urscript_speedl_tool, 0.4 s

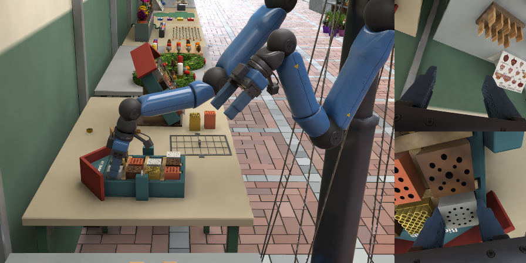R -260 717 1466, -26 97 0, 0 0 -100, 48. L 77 391 1172, -65 71 -27, 38 0 -92, 72. Base. Camera 797, 1 36 93, 100 -2 0

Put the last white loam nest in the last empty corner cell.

speedl(in_tool([-0.001, 0.000, -0.009, 0.00, 0.00, -0.01]), a=5) # right
rq_move(84) # right
speedl(in_tool([0.000, 0.000, 0.000, 0.00, 0.00, 0.00]), a=5) # left
rq_move(59) # left
set_base([0.000, 0.000, 0.000])
